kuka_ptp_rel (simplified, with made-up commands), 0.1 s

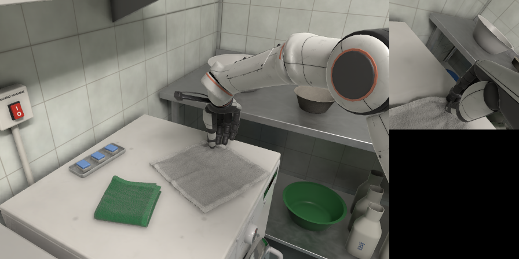R joints -14 36 80 -46 42 47, 803 126 23, 1 0 -100, 94 -34 1, 0, tips 22 55 177, 30 75 179, 6 71 179, -18 70 173, -39 73 155. Torso joints 431. Camera -22 363 546, 85 -18 -49, -19 -98 2

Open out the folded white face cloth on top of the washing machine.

PTP_REL {A1 -0.04, A2 0.15, A3 -0.32, A4 0.06, A5 0.19, A6 -0.17}
